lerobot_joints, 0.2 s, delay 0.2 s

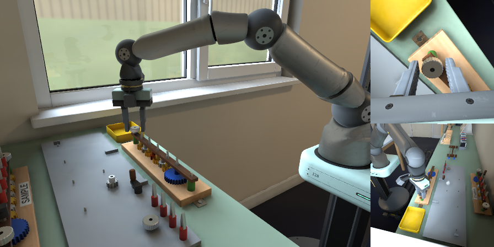R joints 23 50 -23 59 18 75 82, 586 -372 871, -1 1 -100, -82 58 1, 38. Torso joints 385. Camera 863 333 1143, -52 -79 -33, -84 55 0
{"j1.pos": 23.0, "j2.pos": 49.6, "j3.pos": -23.3, "j4.pos": 59.0, "j5.pos": 18.2, "j6.pos": 75.0, "j7.pos": 81.7, "grip.pos": 35, "t1.pos": 385.5}

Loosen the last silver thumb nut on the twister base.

{"j1.pos": 19.4, "j2.pos": 50.9, "j3.pos": -30.9, "j4.pos": 59.4, "j5.pos": 24.1, "j6.pos": 75.8, "j7.pos": 118.0, "grip.pos": 35, "t1.pos": 385.5}
